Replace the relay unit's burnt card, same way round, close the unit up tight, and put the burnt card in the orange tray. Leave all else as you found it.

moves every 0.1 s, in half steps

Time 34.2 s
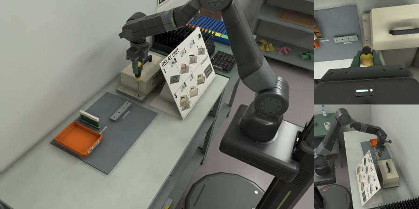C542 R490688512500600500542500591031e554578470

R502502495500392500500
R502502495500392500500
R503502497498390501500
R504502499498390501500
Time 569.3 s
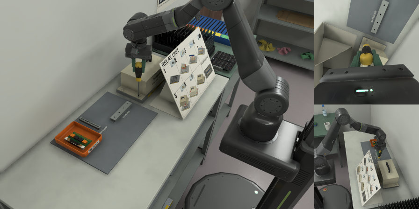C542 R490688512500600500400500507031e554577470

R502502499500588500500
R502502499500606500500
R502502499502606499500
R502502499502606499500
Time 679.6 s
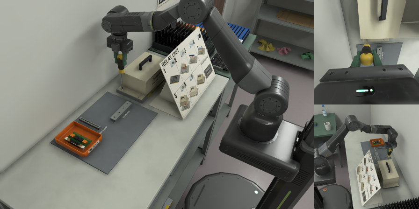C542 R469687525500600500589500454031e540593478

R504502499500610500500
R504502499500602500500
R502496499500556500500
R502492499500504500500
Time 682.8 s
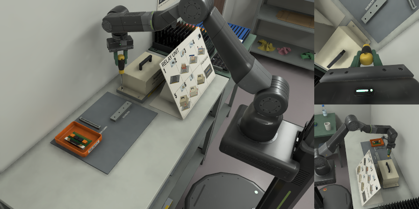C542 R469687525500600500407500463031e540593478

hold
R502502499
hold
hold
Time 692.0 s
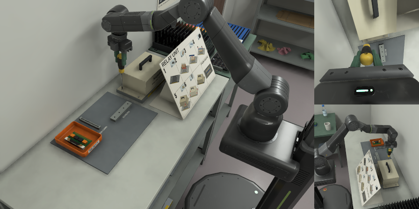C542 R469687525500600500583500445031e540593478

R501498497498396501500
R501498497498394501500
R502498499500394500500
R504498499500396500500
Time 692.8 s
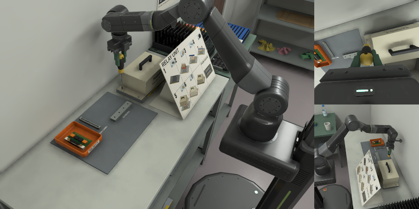C542 R469687525500600499563500578031e540593478

R502498499500394500500
R502498499500396500500
R504498499500396500500
R504498499501394502500
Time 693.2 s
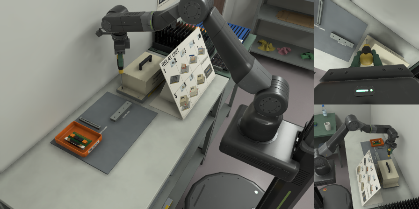C542 R469687525501600500480500598031e540593477

R502498499499394503500
R503498501500396500500
R503498501500396500500
R504498499500394500500
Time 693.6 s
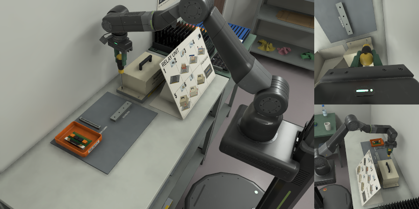C542 R469687525500600500417500556031e540593477

R504498499500394500500
R502498499500394500500
R502498499500394500500
R502498499498402501500
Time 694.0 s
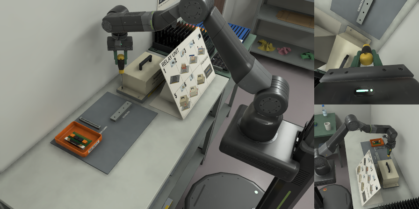C542 R469687525500600500402500480031e540593477

R502500499498438501500
R503504501
R502506499
R502504499
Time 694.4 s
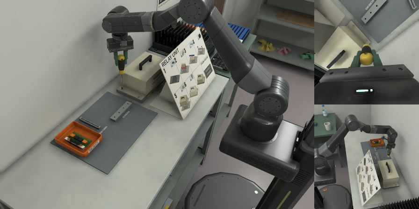C542 R469688525500600500407500463031e540593478

R502502499
R502502499500500500500
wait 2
R502502499500544500500
R502502499502588499500
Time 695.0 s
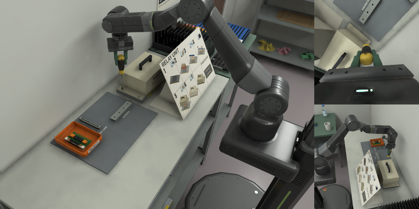C542 R469688525500600500401500484031e540593478

R502502499502606499500
R502502499502608499500
R502502499500610500500
R502502499500610500500
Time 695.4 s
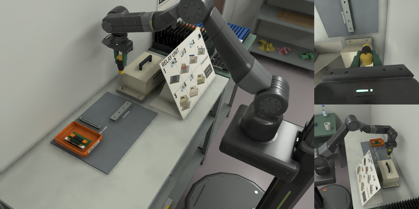C542 R469688525500600500419500559031e540593478

R502502499502608499500
R502502499502608499500
R502502499500608500500
R502502499500610500500
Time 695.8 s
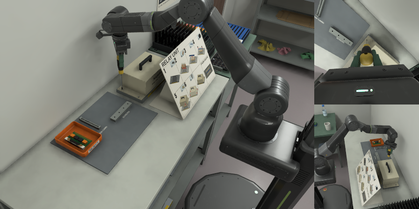C542 R469688525500600500485500599031e540593478

R502502499500610500500
R502502499502608499500
R502502499500608500500
R502502499500610500500
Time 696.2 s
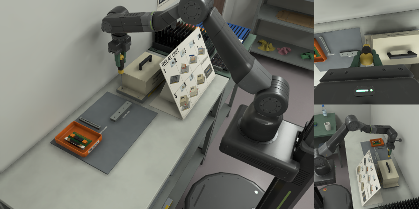C542 R469688525500600500561500580031e540593478

R502502499500610500500
R502502499500608500500
R502502499500608500500
R502502499500608500500
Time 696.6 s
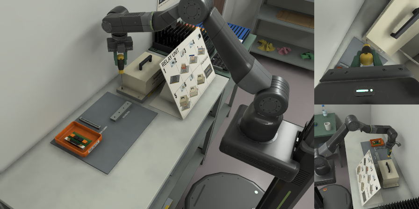C542 R469688525500600500598500522031e540593478

R502502499500608500500
R502502499500610500500
R502502499500610500500
R502502499500608500500
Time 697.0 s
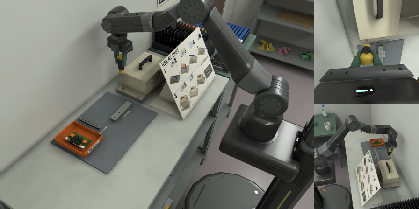C542 R469688525500600500578500438031e540593478

R502502499500608500500
R502502499500600500500
R502496499500558500500
R502492499500506500500
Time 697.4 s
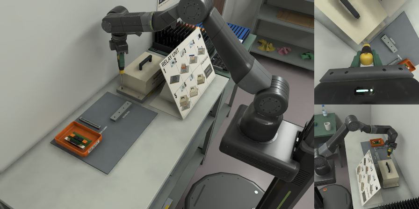C542 R469688525500600500535499406031e540594478

R504490499501452502500
R504492499501414502500
R502496499500398500500
R499500498500394500500
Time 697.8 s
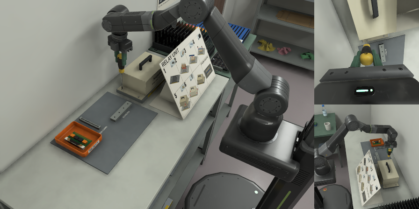C542 R469687525500600500583500445031e540593478

R501500497500394500500
R504498499500396500500
R502496499500396500500
R502498499498394501500
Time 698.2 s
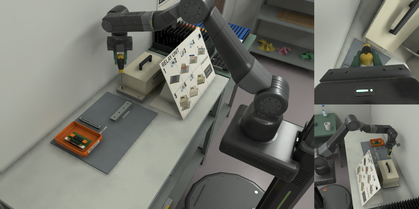C542 R469687525500600500598500520031e540593477

R502498499500394500500
R502498499500396500500
R502498499500394500500
R504498499500394500500
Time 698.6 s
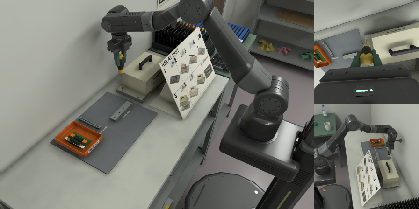C542 R469687525500600500555500583031e540593477

R504498499500396500500
R502498499500396500500
R502498499500394500500
R502498499500394500500
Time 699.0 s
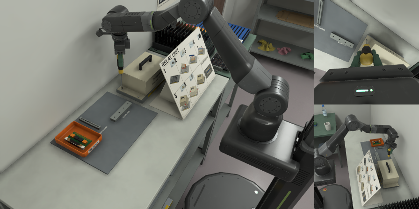C542 R469687525500600500480500598031e540593477

R504498499500394500500
R502498499500394500500
R502498499500396500500
R503498501500396500500
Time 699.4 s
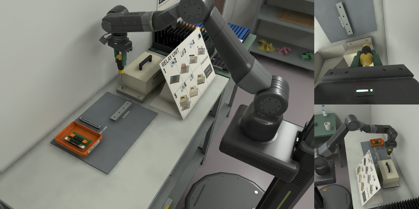C542 R469687525500600500417500556031e540593477

R504498500498394501500
R503498501498394501500
R502498499500394500500
R502498499501402502500
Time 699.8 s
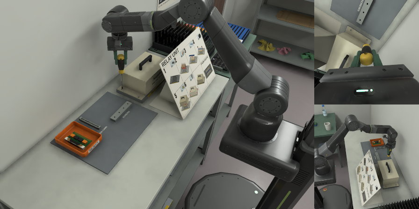C542 R469687525500600500402500480031e540593477

R502500499501438502500
R502502499500478500500
R502506499
R502506499500500500500
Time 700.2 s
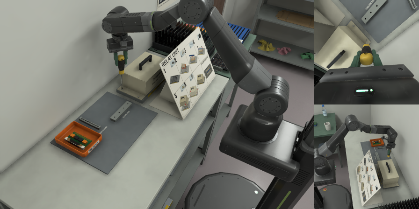C542 R469688525500600500407500463031e540593477

hold
hold
R502502499500544500500
R502502499500590500500
R502502499500608500500
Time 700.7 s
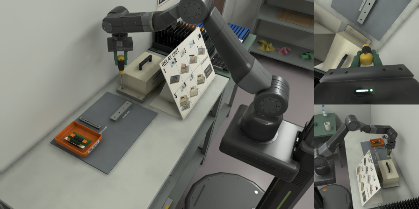C542 R469688525500600500400500493031e540593478

R502502499502608499500
R502502499502608499500
R502502499500610500500
R502502499500610500500
